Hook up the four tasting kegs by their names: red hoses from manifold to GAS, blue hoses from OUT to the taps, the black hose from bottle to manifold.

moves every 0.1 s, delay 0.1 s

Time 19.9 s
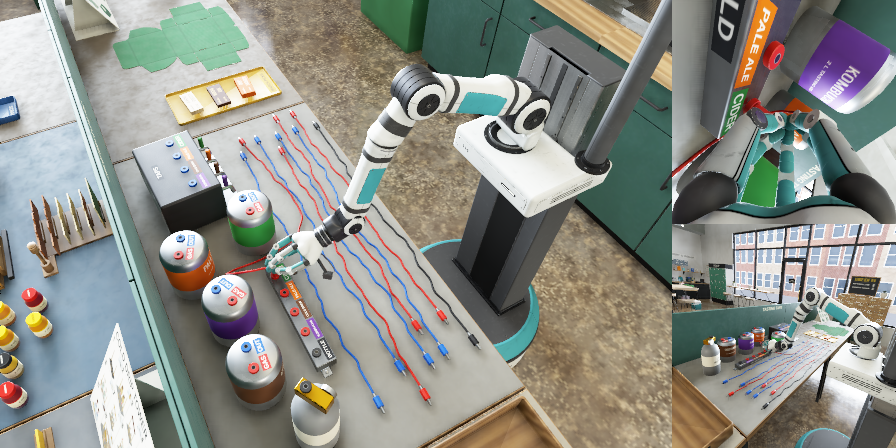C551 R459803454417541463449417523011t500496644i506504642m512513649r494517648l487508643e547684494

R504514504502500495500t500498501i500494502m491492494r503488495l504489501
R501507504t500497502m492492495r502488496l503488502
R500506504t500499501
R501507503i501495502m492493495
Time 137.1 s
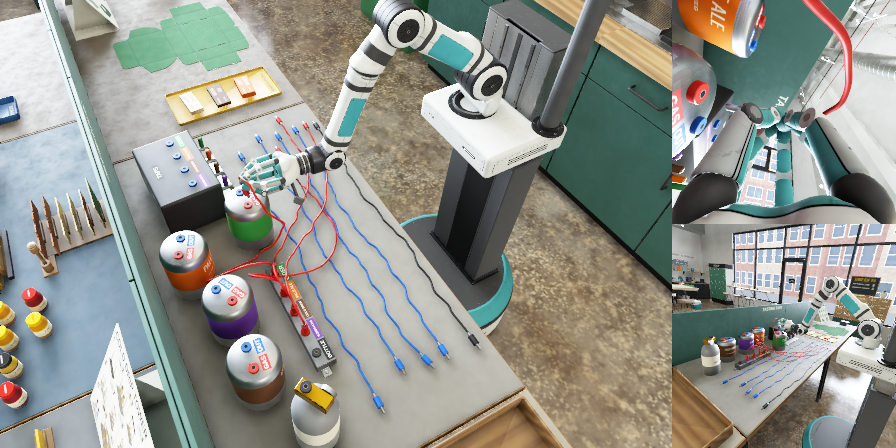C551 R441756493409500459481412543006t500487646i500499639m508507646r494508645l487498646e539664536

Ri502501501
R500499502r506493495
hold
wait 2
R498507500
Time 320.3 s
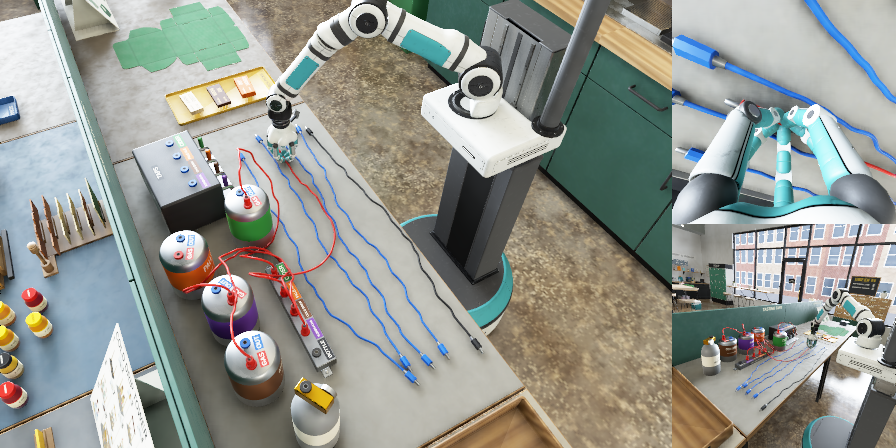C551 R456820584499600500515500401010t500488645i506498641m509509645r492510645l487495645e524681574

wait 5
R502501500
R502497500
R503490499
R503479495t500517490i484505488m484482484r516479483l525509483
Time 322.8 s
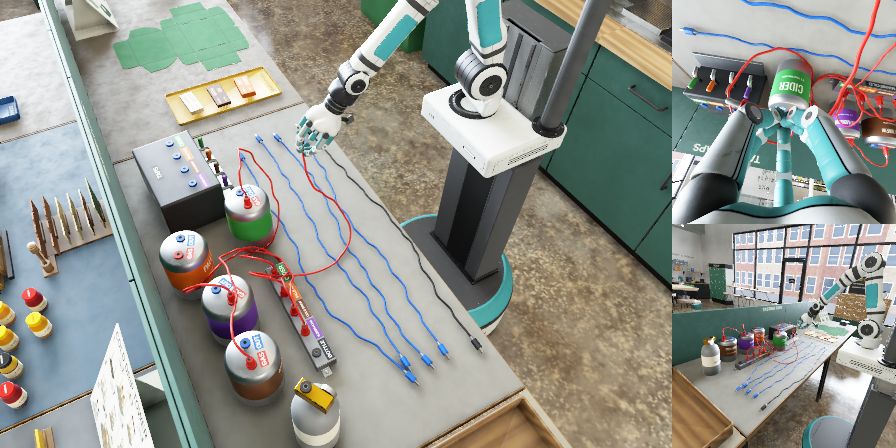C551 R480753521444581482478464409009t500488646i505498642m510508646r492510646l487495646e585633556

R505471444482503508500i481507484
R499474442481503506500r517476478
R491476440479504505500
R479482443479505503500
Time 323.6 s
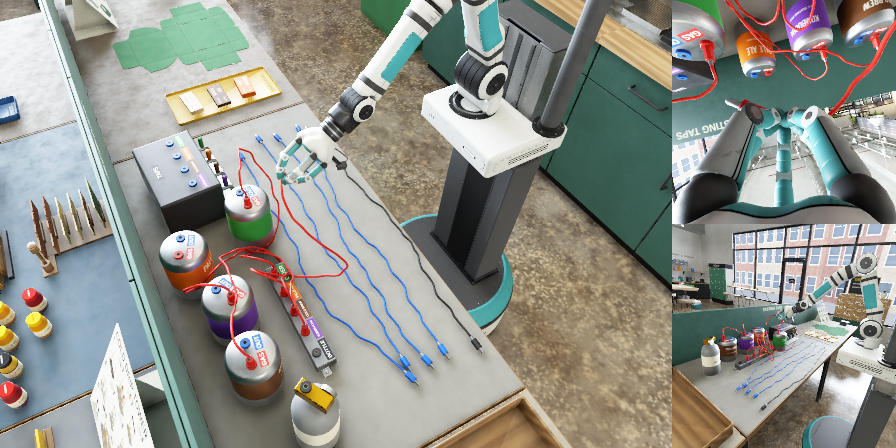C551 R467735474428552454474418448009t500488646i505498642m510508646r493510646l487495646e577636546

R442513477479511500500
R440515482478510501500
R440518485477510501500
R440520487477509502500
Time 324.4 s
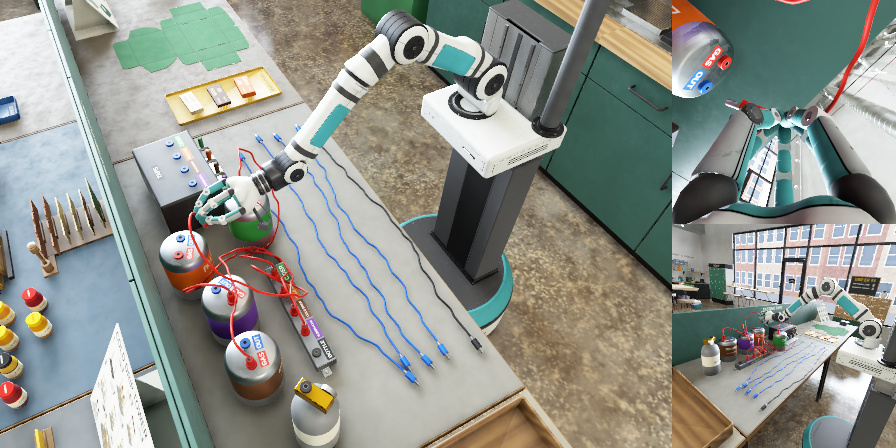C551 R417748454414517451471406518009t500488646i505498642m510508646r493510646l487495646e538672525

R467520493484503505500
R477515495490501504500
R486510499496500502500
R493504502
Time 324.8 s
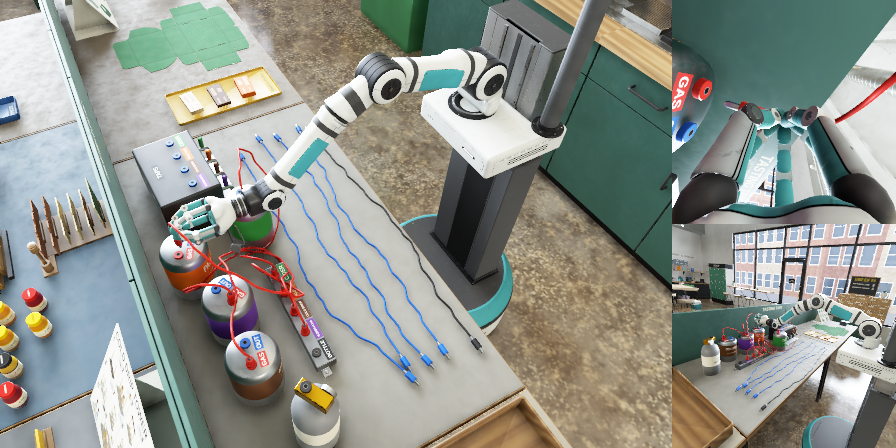C551 R402756449412501452478411540009t500489646i505498642m510508646r493510646l487495646e529695520

Rt500513491i488504491m486486487r513482486l521507486
Rt500508495i495502496m490492493r508488492l514505492
R500500502
hold
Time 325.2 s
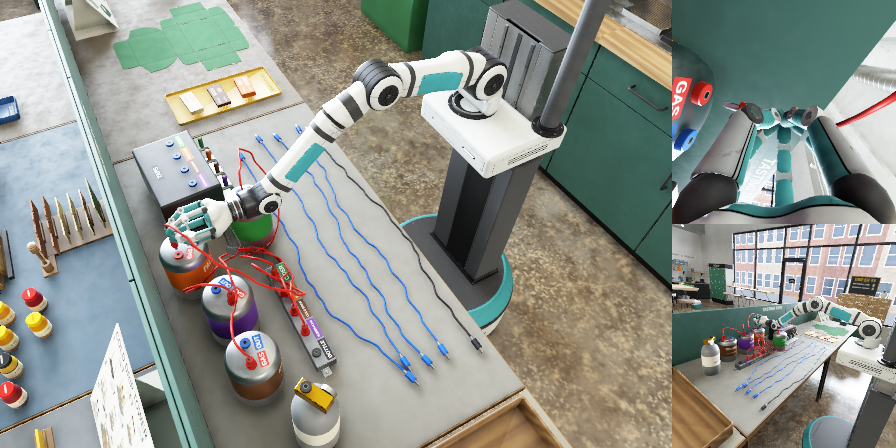C551 R400757449412500452478411541009t500488646i505497642m510508646r493510646l487495646e528698520

Ri495503497
hold
R500499503
hold
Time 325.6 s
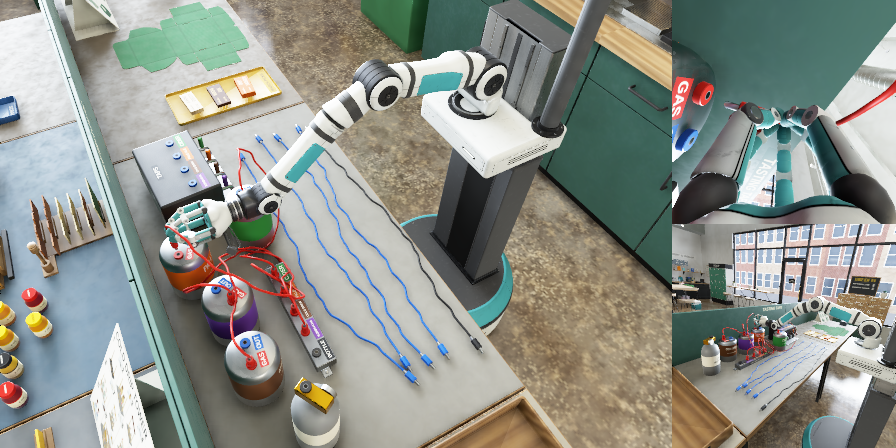C551 R400757449412500452478411541009t500488646i505497642m510508646r492510646l487495646e528698520

hold
R500498502
hold
R500499501
R501503499
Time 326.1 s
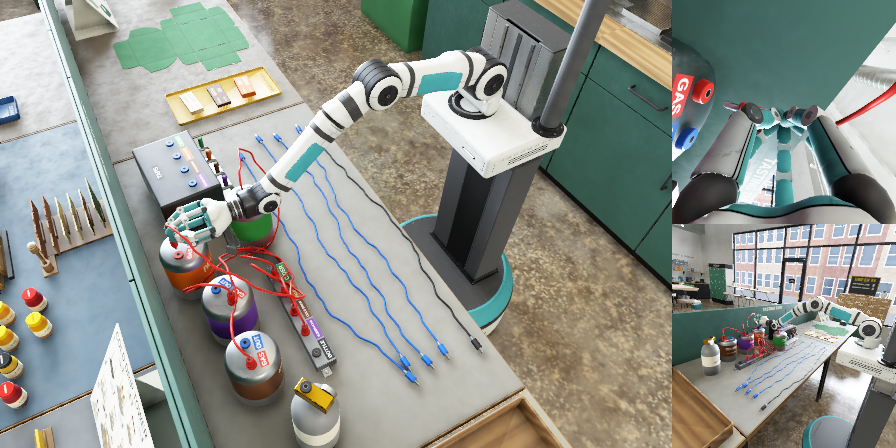C551 R400757450412500453478411541009t500488646i505497642m510508646r492510646l487495646e528698521

R501507498
R501507499
R501506501
R501506502
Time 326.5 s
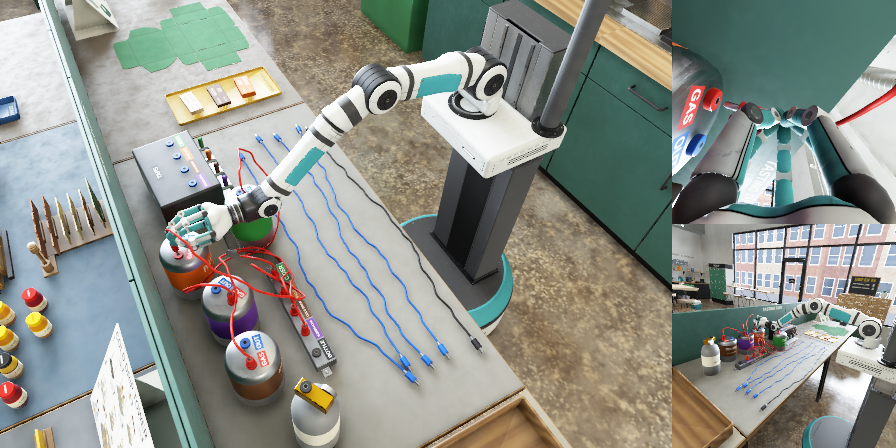C551 R400760449412500453478411541009t500488646i505497642m510508646r492510646l487495646e527700520

R500506502
R500507503
R500508505
R499507504t500509495i493503496m489491492r510487491l516505491
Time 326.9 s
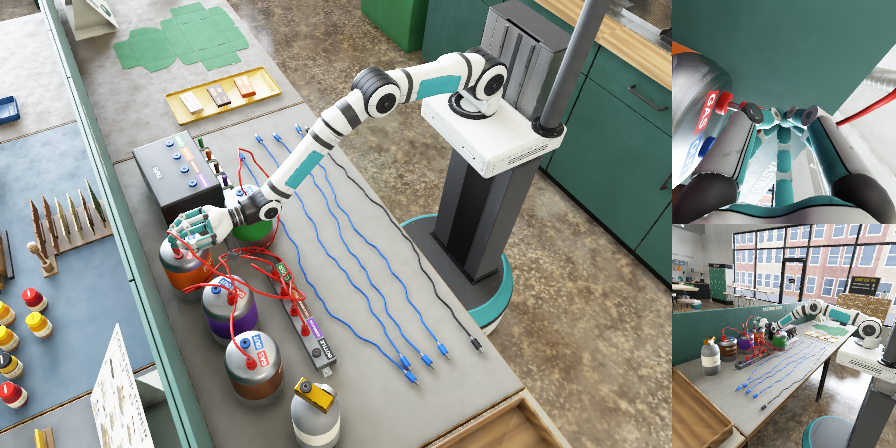C551 R400763449412499452479411541009t500488646i505497642m510508646r492510647l487496646e527703520

R499507502t500511493i491504493m487488489r511484488l519506488
R501506501t500513492i488505492m485486487r513482486l521507487
R504507501t500515490i485505489m483483484r514479483l524507484
R504507503t500517489i483506487m482481482r516477481l526508482
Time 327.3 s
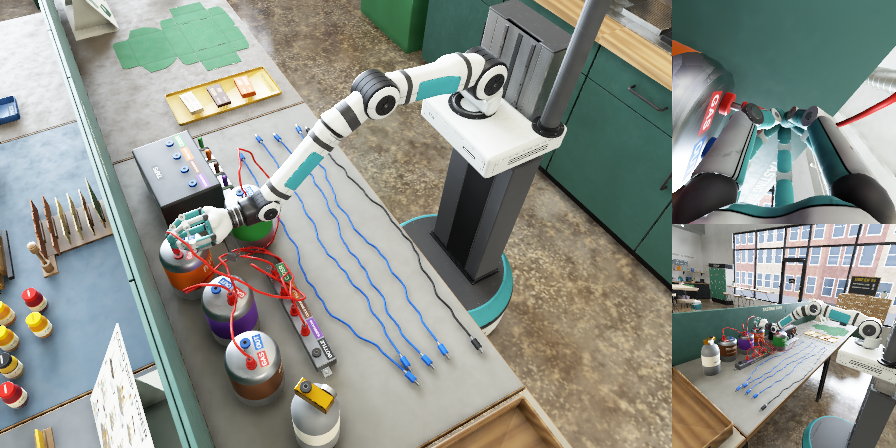C551 R399764449412499452479411541009t500489645i505498642m510508646r493511647l487497646e527705520

R502506505t500519487i481507484m481479479r517475478l529508479
R500504505
R499504504
R499504502t500518488
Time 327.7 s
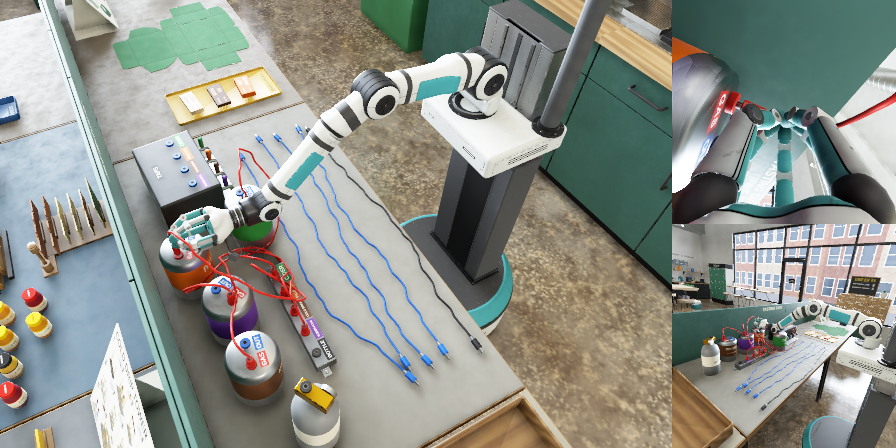C551 R399765450412499452479412541009t500490645i505498642m510508646r493511647l487497646e526705520

R501504500i481506485m481480480
Rl528508480
hold
R501504502r517476479
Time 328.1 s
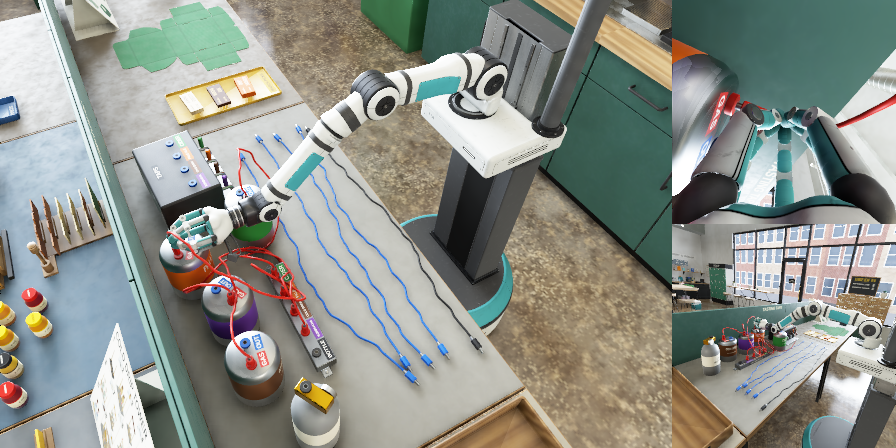C551 R399765450412499453479411541008t500490645i505498642m510508646r493511647l487497646e526705520

hold
R501505502501500498500t500517488i482506485
R501509502505500492500
R501513501509500486500i482506486m481480481l527508481
R502518501511500484500
R503523501511500483500l527507481
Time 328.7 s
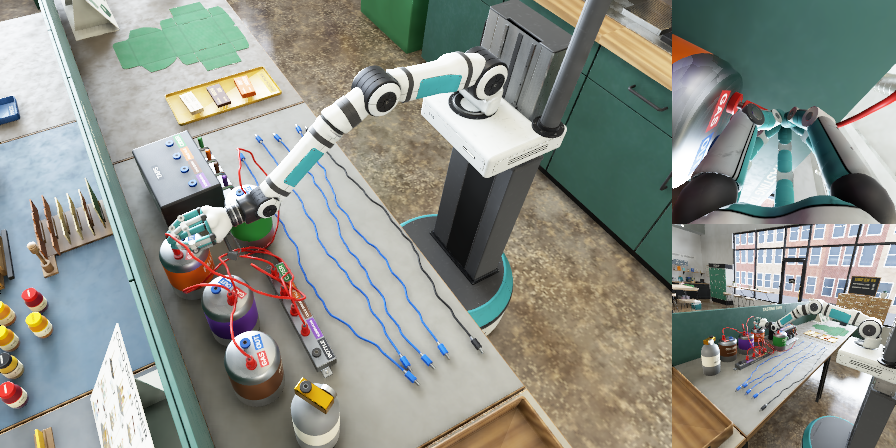C551 R399765449413513453469412535008t500491645i506499642m511509646r493512647l488499645e527700520

R502525501511500483500t500516489r516475479
R502525502511500483500l525502483
R503527502509500485500
R503528502507499487500t500513491m480479480r515474480l523499484
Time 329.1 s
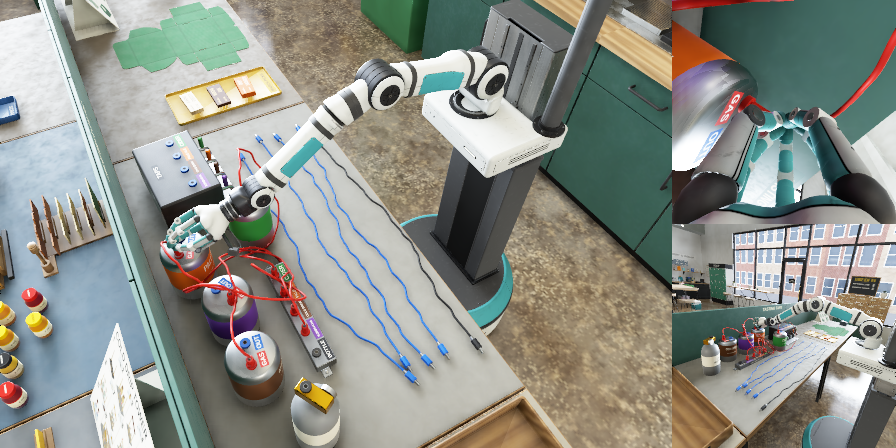C551 R399768449417533456454415524009t500493644i506501642m512510647r494513647l490504644e528698520

R504529502505499491500i482503487l523498485
R505529502t500512492m480479481r514474481l522497486
R504520501t500511492
R501510500m481479481r513474481
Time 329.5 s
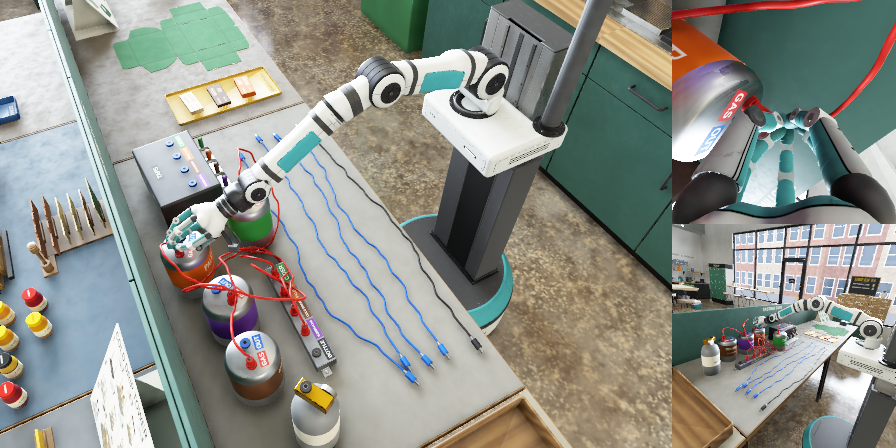C551 R399768449419541457448417519009t500494643i507502642m512511647r495514647l490506643e528697520

R501509500t500511493i483502488m481480482r513475482l521497487
R501510500
Rt500499500i499497500m491494495r503490495l505494499
Rt500506496i491500494m486487489r508483489l513496493
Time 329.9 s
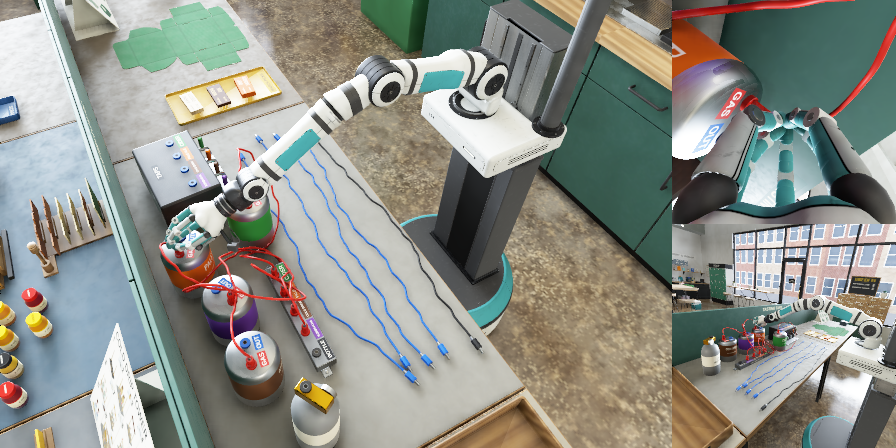C551 R399768449420543458446418518009t500493644i506501642m512510647r494514647l491504644e528696521

R502510501t500509495i487501492m484483486r511480486l517498490
R502504501t500505496i493500496m488489490r507485490l511497494
R502498501t500494500i505496501m495499496r499496496l498493499
R502496501t500487502i514493504m501507499r493504499l489490502
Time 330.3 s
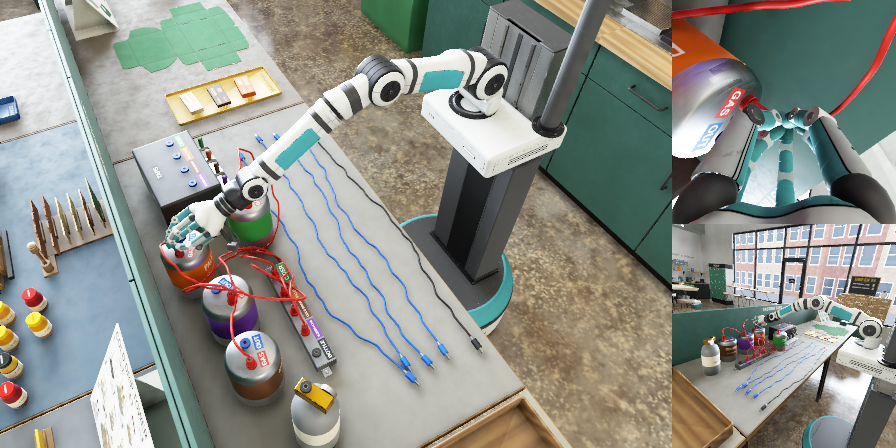C551 R399767449421544458445419518010t500491644i506500642m512509647r494513647l490504644e529695521

R502497501t500487502i517494505m502509500r493506500l488490503
R504498501t500491502i515496505m503511502r493505501l488488504
R506498503t500497501i507499502m503512503r496503501l491488504
R511497507m503511503r499501501l494491503
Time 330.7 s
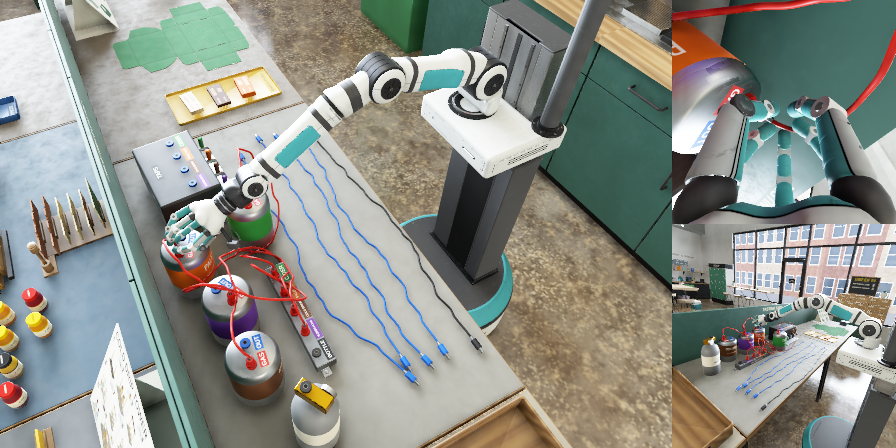C551 R400766449421545458444419518027t500477647i521493646m513514645r487518646l478496646e529693521

R516495510m502509502l498496501
R522495513m501506502l501499500
R527495516m500502501r501499500l503503499
R529496517m499497500l503503499
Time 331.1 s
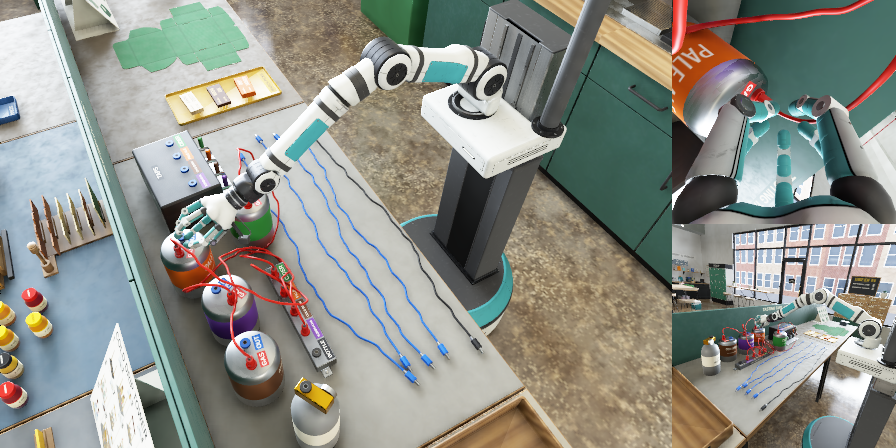C551 R408765453421545458444419518033t500477647i522493647m515524647r486519647l475490648e532684522

R527496516m499495499l503503499
R517497510m499495499
hold
R500500501
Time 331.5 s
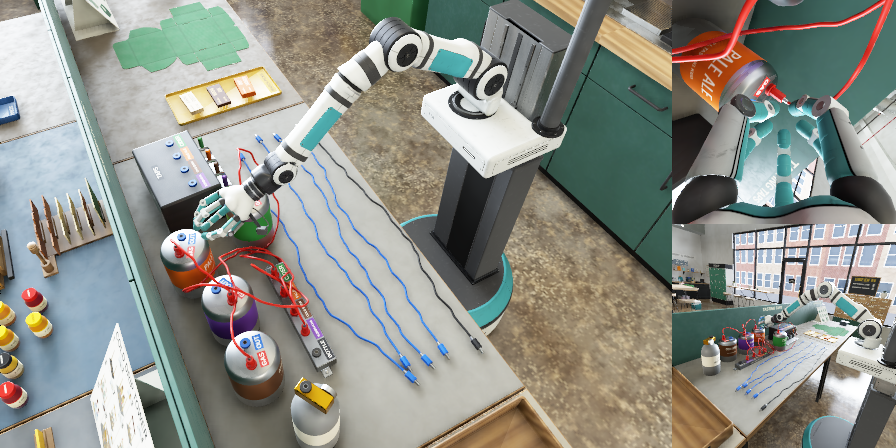C551 R417763458421545458444419518030t500477647i522493647m514520647r487518647l478493647e537673525

hold
R502498502t500499500i501499500m500501500r499501500l499500500
R507496505t500495500i504498500m503504500r497504500l495499500
R513493509502499500500t500492500i508497500m505506500r495507500l492497500
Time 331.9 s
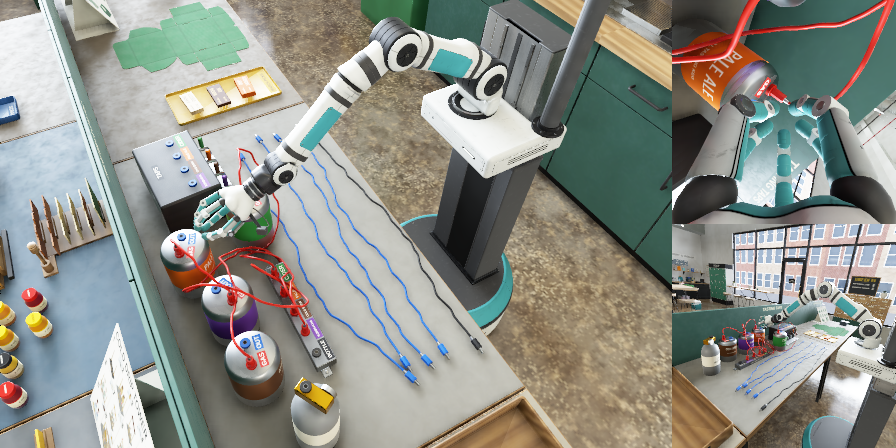C551 R418763459421545458444419518030t500477647i522493647m514519647r487518647l478493646e537673525

R520488514508497499500t500489500i510497500m506508500r494509500l490497500
R525483520513494498500t500489500i511496500m507509500r493510500l489496500
R527477529518491498500t500489500i512496500m507510500r493510500l488496500
R525473539522489499500t500489500i512496500m507510500r492510500l488496500
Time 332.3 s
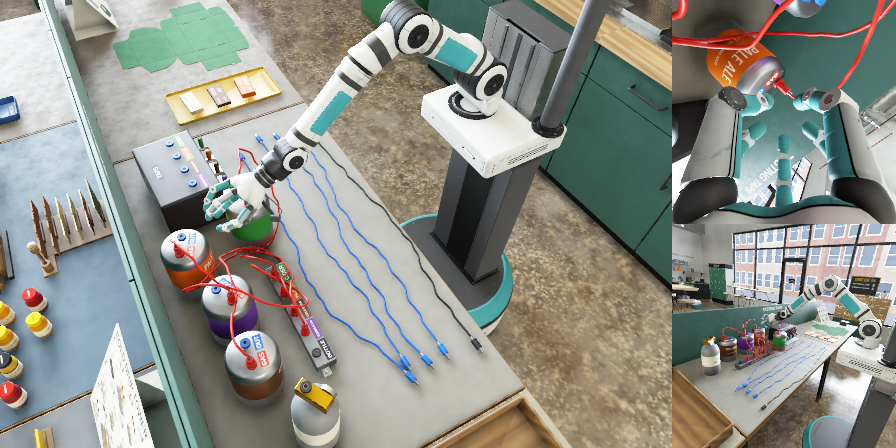C551 R427758465425552460442418502053t500465647i532489646m520527647r480528647l468489646e543663529

R520471548523489499500
R514473553524490499500
R507478558523490498500
R502484561523490497500
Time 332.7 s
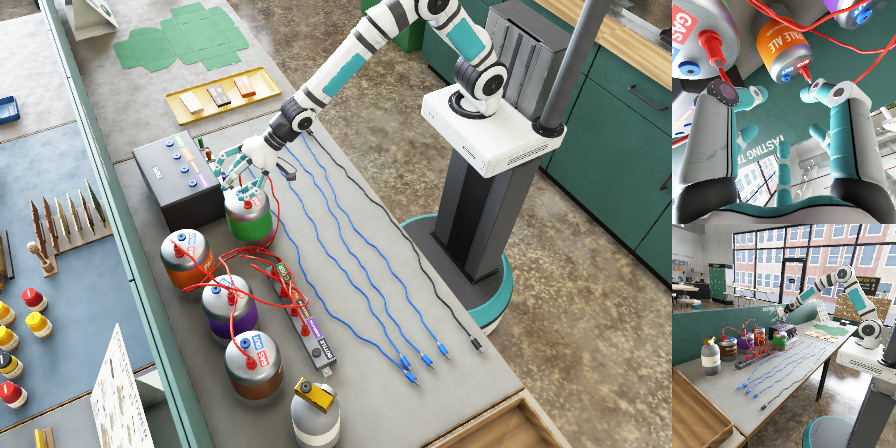C551 R435747486431566469444425465073t500456647i542486647m526536647r474536647l458486646e554649539

R499491562522490496500
R496497563521490495500
R493504563520489493500
R492511562519489492500
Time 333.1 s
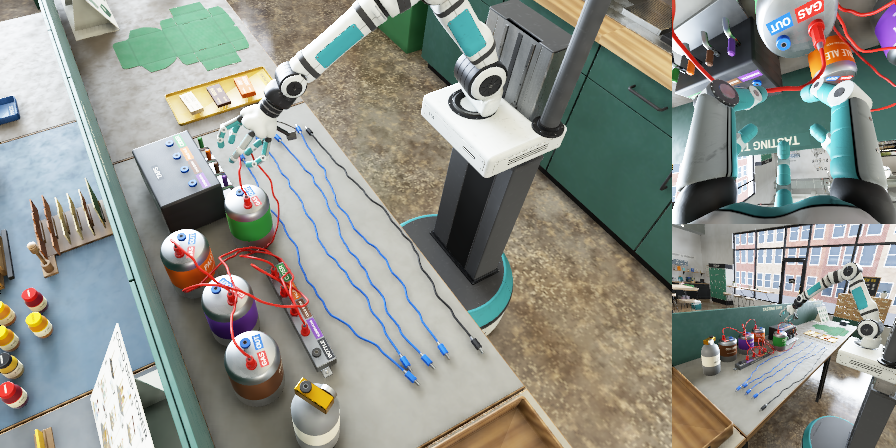C551 R434745517441579483449448431073t500455647i543486647m526536647r473536647l457486646e557645550

R492518559518488490500
R491522556517487489500
R490528553515486488500
R491533550513484487500
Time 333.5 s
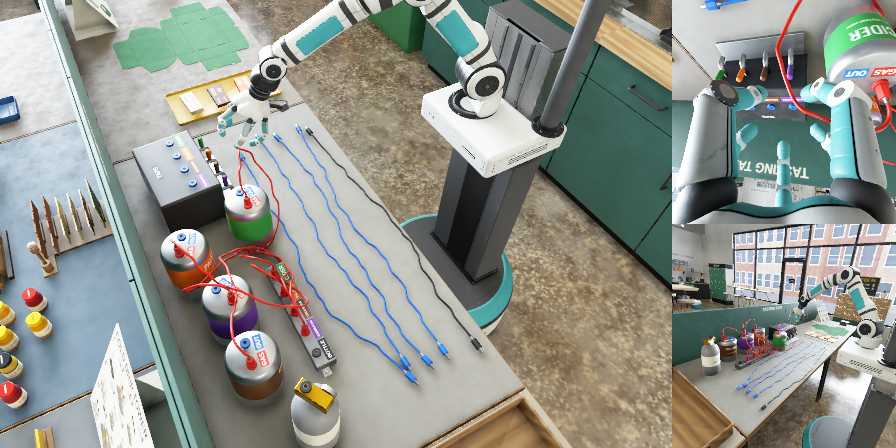C551 R431753539455589494457472414073t500455647i543486647m526536647r473536647l457486646e550648554

R491538547511483486500
R491541544509482486500
R492544540507481486500
R493547536506480487500
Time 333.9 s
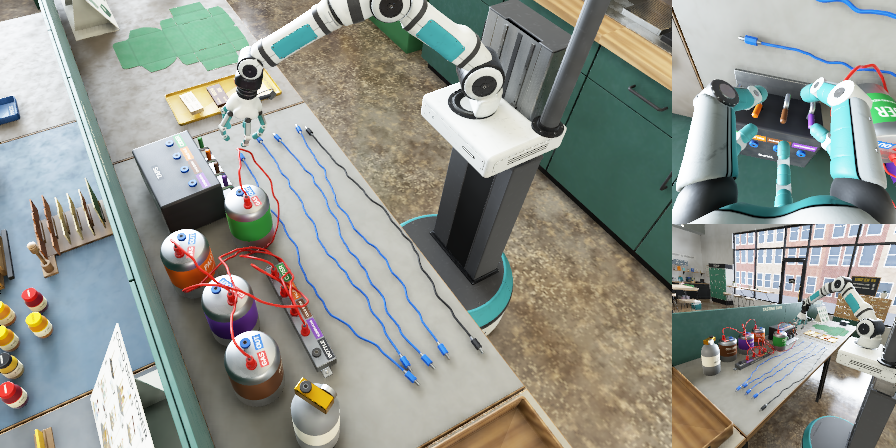C551 R427771559477597499479494402073t500455647i543486647m526536647r473536647l457486646e535662561

R494549530504480488500
R495548525503480489500
R496541518502483491500
R498532510500488494500
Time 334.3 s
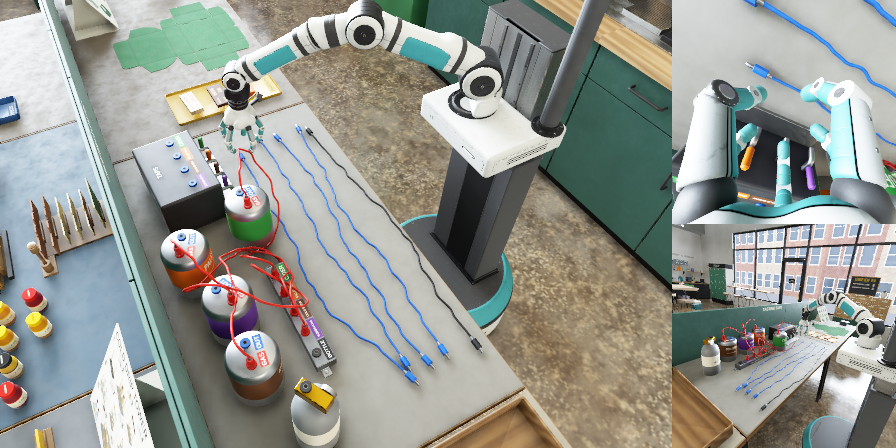C551 R425793572496600500509500400073t500455647i543486647m526536647r473536647l457486646e521685567

R500520504500494498500
R501510501
R501503500
R501500500500500500500
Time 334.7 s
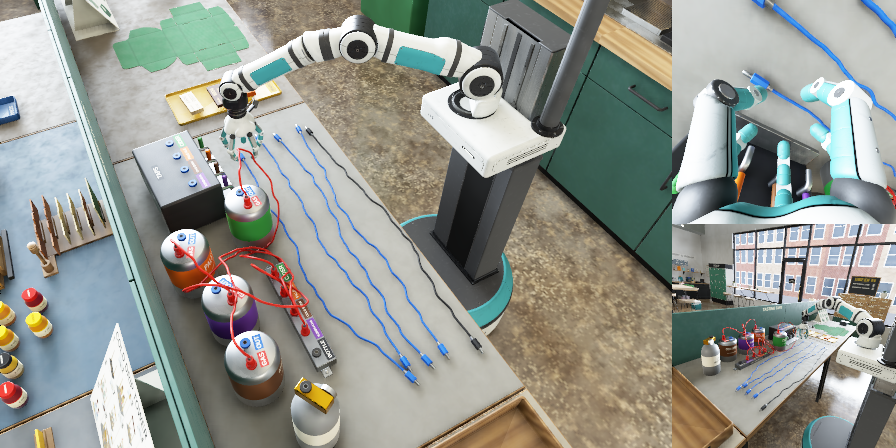C551 R425801574500600500518500402073t500455647i543486647m526536647r473536647l457486646e518696568

hold
hold
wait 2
R502499498
hold
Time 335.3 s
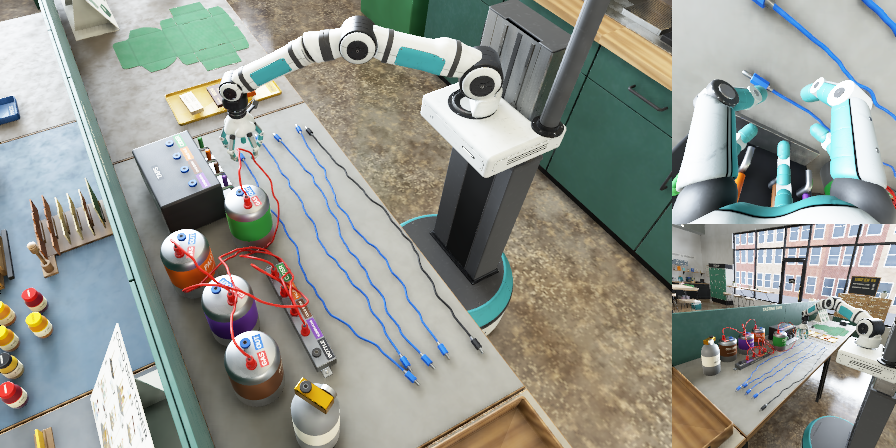C551 R424801574500600500518500402073t500455647i543486647m526536647r473536647l457486646e517697568

hold
hold
R502510503t500504500i498501500m498498500r502497500l502501500
R502522507t500507500i494502500m496495500r504495500l506502500
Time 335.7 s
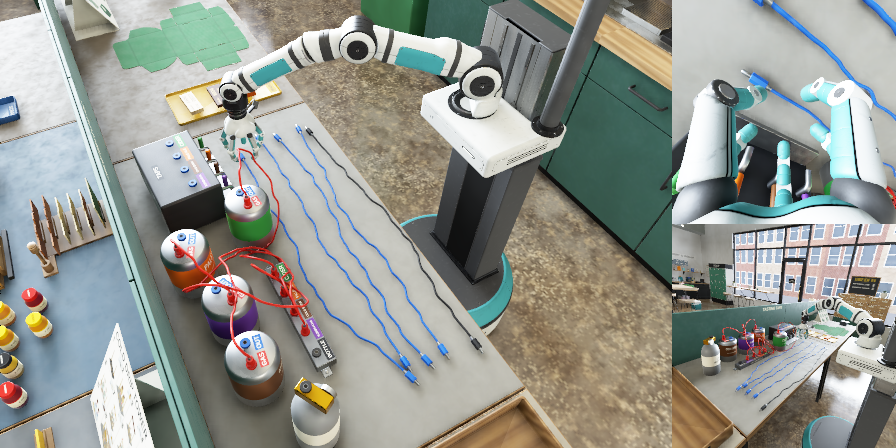C551 R425803574500600500518500402073t500456647i543486647m526536647r473536647l457486646e517697568

R502529508500499500500t500510500i491503500m494492500r506492500l509503500
R501529506t500511500i489504500m493491500r507491500l511503500
R501525504t500512500i489504500m493490500r507490500l511504500
R501518502t500512500i489504500m493490500r508490500l511504500
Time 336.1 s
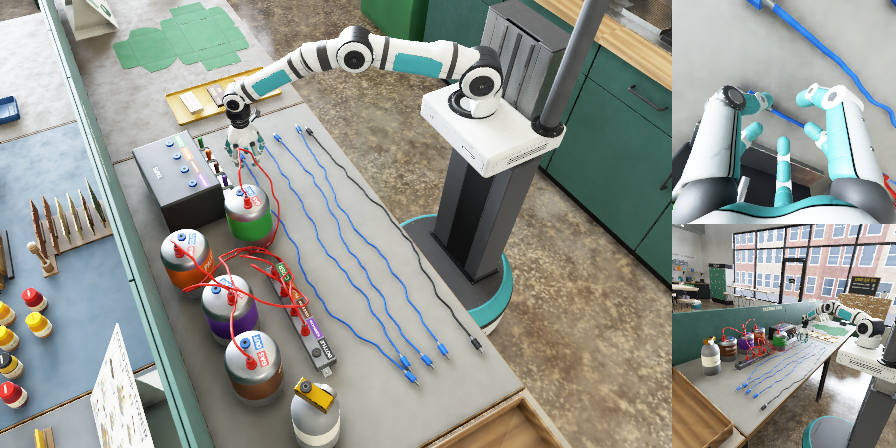C551 R425815577501600500519500402052t500467647i534489647m520528647r479528647l466489647e516705569

R502512500t500512500i488504500m493490500r508490500l511504500
R502507500t500511500i488504500m493490500r508490500l512504500
Rt500511500i488504500m493490500r507490500l512504500
R502503500t500506499i488504499m493490499r507490499l512504499
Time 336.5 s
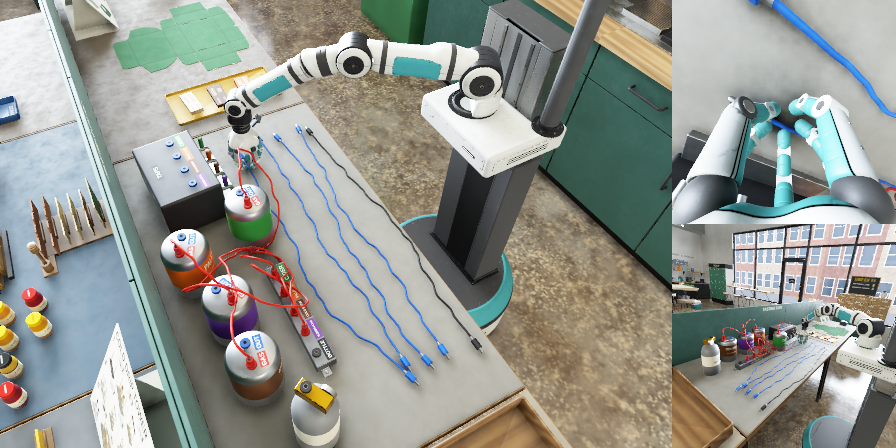C551 R425819577500600500519500402025t500481647i521493647m512517647r488517647l479493647e515709570

Rt500506499i494502499m496495499r504494499l506502499
Rt500505499i494502500m496495499r504494499l508502499
Rt500511495i490503494m491489492r508488492l514505492
R503504500501500500500t500519489i480506486m484480484r515479484l525508484
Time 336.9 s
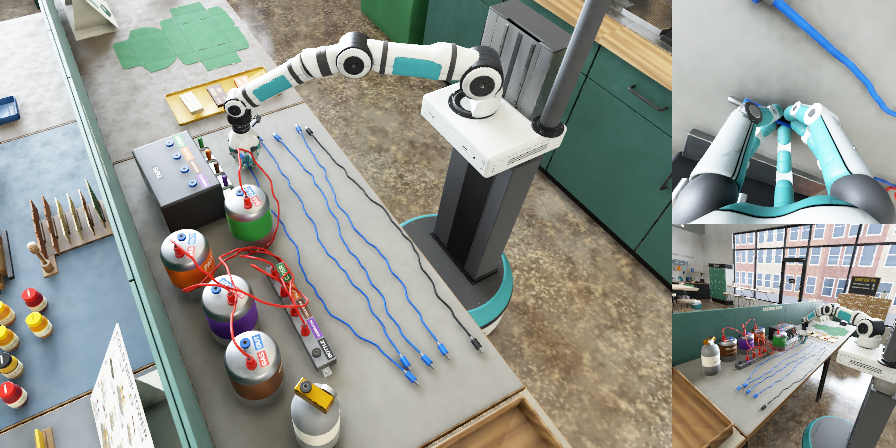C551 R425819577499600499518500402017t500484648i512496647m511513648r491514649l483494649e515709570

Rt500523485i476508481m480475478r518474478l531510478
Rt500520488i483505487m482479482r516477482l526508482
Rt500520488i482506486m482480481r516476480l527509481
Rt500520487i481506485l527509480
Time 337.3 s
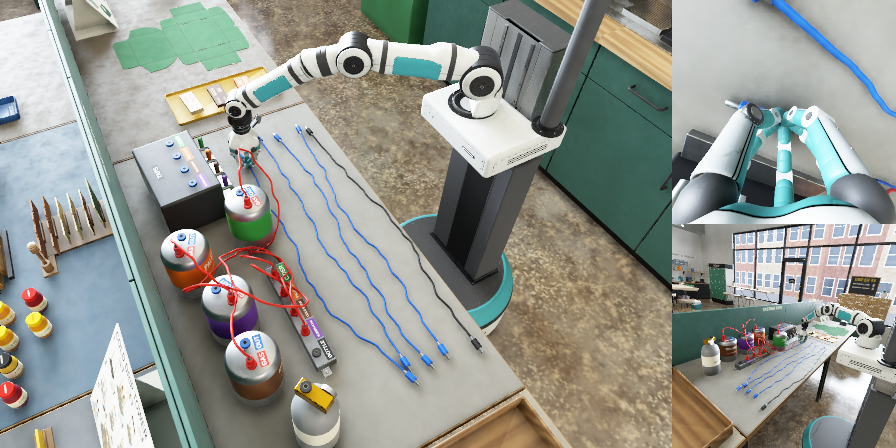C551 R425819577499600500519500402009t500489646i505498642m509508646r493511646l486495646e515709570

Ri482506486l527509481
Rt500518488i483506487m482481482r515477481l526509482
Rt500518489i484505488m483481483r515478482l525508483
Rt500517489m483482484r515478483
Rr514479483l524508483
Rt500516490i485505489m484483485r514479484l524508484
Rr514480484l523508485
R502501501i486505490
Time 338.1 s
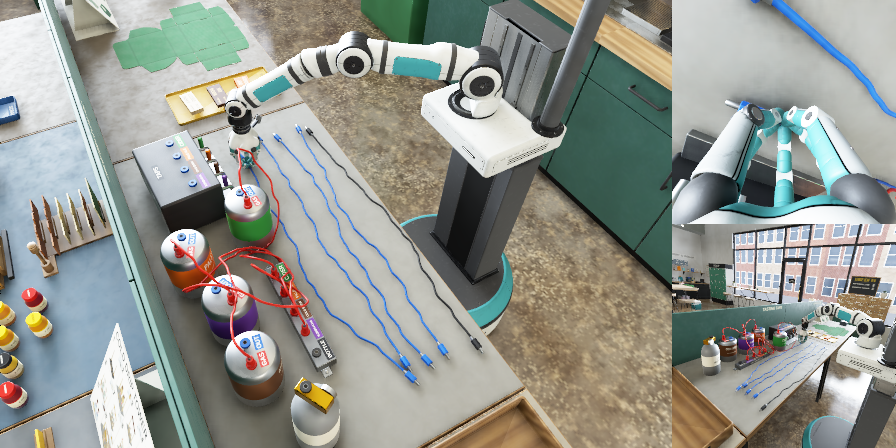C551 R425819577499600500519500402009t500489646i505498643m509508646r493511647l486495646e515709570

R502497501r513480485
R502490500m485484486l522507485
R501478499t500513493i490504493m487487489r511483488l519506489
R501469497500501501500t500508495i496502497m490492493r507488492l513504493
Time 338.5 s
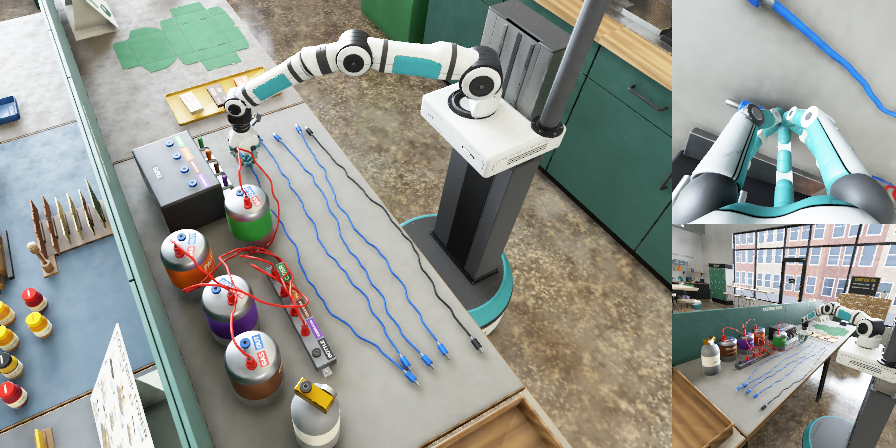C551 R425817577500600500518500402009t500489646i505498643m509508646r493511647l486495646e515707570

R501466496500508504500t500507497i498501499m492494495r506490494l511504495
R501466495500516508500
R501464493499520511500t500507496r506491494l510503494
R500462490498522513500t500506496i499501499r506491494l510503494
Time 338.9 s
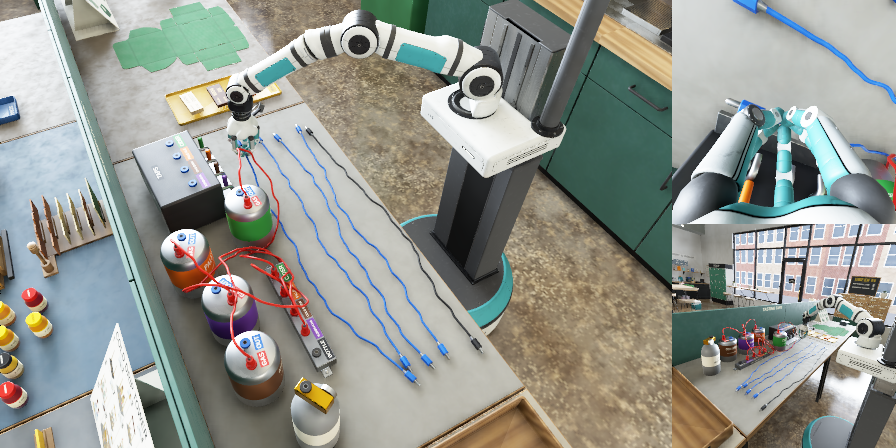C551 R424802575491600501502501400009t500489647i505498643m510508646r492511647l486496647e519693569

R500462488496522514500t500506497i500501500m493495496r505492495l509503495
R499463487495521515500m493496496
R498464486494521515500i499501500m492495496
R498464483492520515500
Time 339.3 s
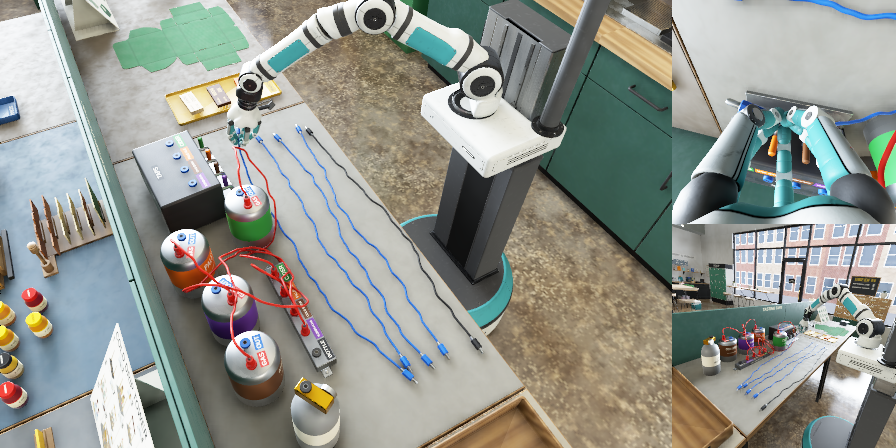C551 R423786570469595501470492405009t500489647i506498643m510508646r492512647l485496647e527673566

R498465481490519516500i500501500m493496496
R497467481489519516500t500505497m493496497r505492496l509502496
R496469479488518515500i501500501m494497497r505493496
R495470476486516515500t500504497l508502496
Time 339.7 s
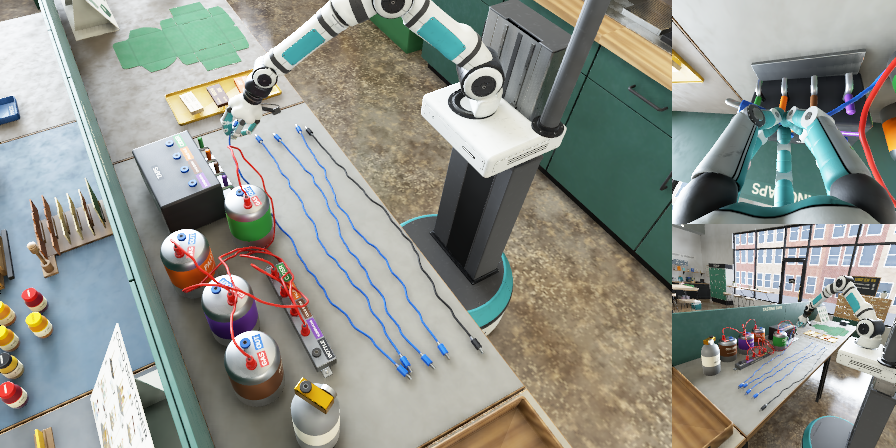C551 R421771561448585500448468421010t500488647i505498643m510508647r492512647l485496647e537660563

R494472475484515516500t500505497m493497497l509502496
R493474473483515516500t500506497i500501500m493496496r506492495l510502495
R492477472482513515500t500508496i498502499m491494495r507490494l512503494
R491480470481512514500t500509495i496502498m490493494r508489493l513504493
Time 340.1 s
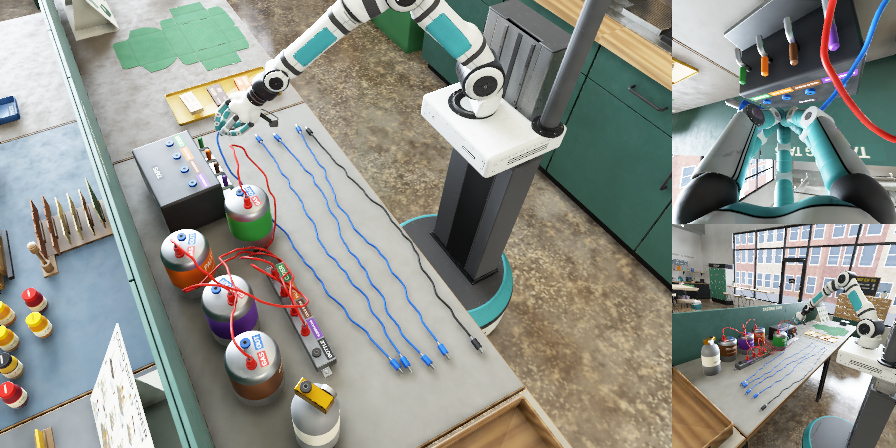C551 R417759549429570495444438445010t500488647i506497643m510507647r492511647l485496647e543654559

R489484470479510513500i495502497m490492493r508488492l514504493
R488488469478507512500i496502497m490493493r508489492
R486493469477505510500i497502498m490493494r507489493l513504493
R485497469476505509500m491494494r507490493
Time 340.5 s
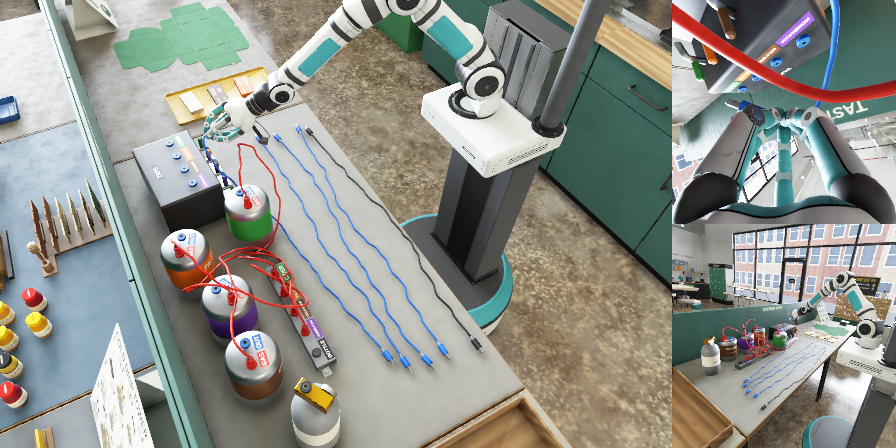C551 R411752536416552486452416476009t500488647i505497643m510507647r492511647l485496647e543654555

R483502472474504508500
R481507475474502508500
R480511479474501507500t500508496l512503494
R480513482475501505500
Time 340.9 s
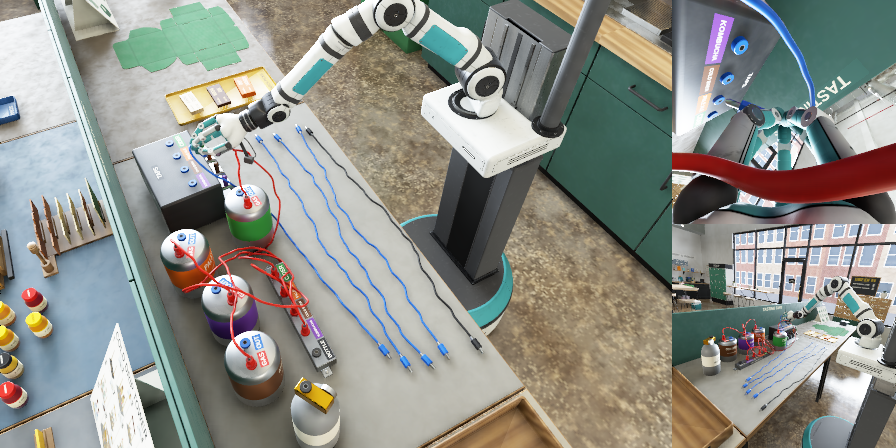C551 R402754523410534474462409513009t500488647i505498643m510507646r492511647l485496647e536663552

R482513486480500504500
R485512490486499503500
R489509495492500502500m491494495r507490494
R493505498i498501499
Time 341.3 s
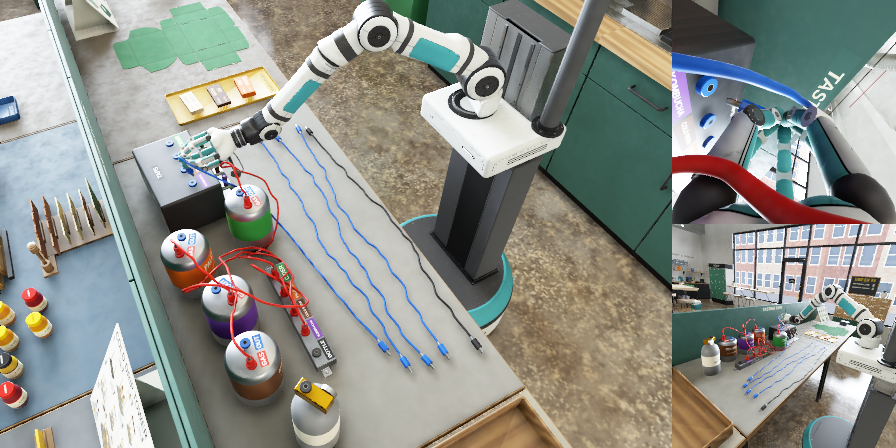C551 R394760517408522466466414537009t500488647i505497643m510507646r492511647l485496647e527676550

R497502499500500500500t500507496m492495495r506491494l511503494
Ri499501499
Rm492496496r506491495l510503495
Ri499501500r506492495
